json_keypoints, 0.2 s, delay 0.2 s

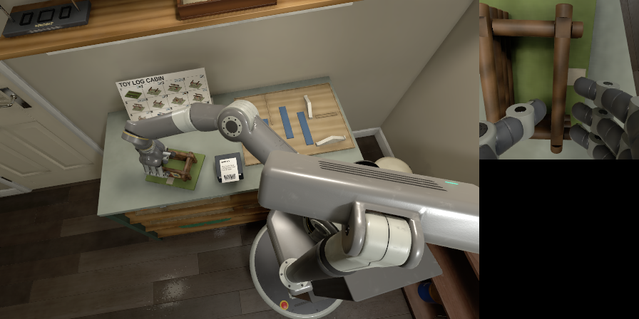R 515 537 120, 1 1 -100, -87 49 0, 28, tips 0 -27 176, 30 24 178, 0 25 178, -30 24 178. Base. Camera -70 266 1137, 45 -6 -89, -27 -96 -7
{"arm": {"points": [513.9, 535.9, 239.9, 536.0, 525.3, 120.0, 494.0, 548.9, 119.8], "thumb": [0.0, -26.8, 175.7], "index": [30.3, 24.5, 177.9], "middle": [0.0, 24.7, 178.1], "ring": [-30.3, 24.5, 177.6]}, "base": [0.0, 0.0, 0.000]}

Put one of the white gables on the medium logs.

{"arm": {"points": [513.9, 536.2, 251.4, 536.0, 525.4, 131.5, 493.8, 549.2, 131.4], "thumb": [0.0, -26.4, 175.6], "index": [30.3, 24.6, 177.9], "middle": [0.0, 24.8, 178.0], "ring": [-30.3, 23.8, 177.6]}}
